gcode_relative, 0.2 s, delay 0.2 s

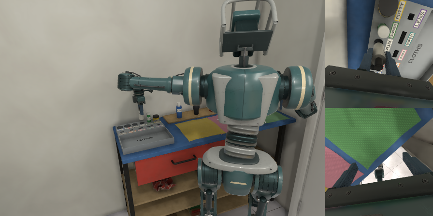R 530 -221 102, 0 0 -100, 0 -100 0, 110. L 305 597 121, 0 0 -100, -83 -56 0, 29. Base. Camera -948 68 685, 89 27 -37, 27 -96 -6

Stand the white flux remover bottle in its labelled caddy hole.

T2 G91 G1 X0.2 Y-0.1 Z-1.6 A0.0 B0.0 C0.0 S26.2
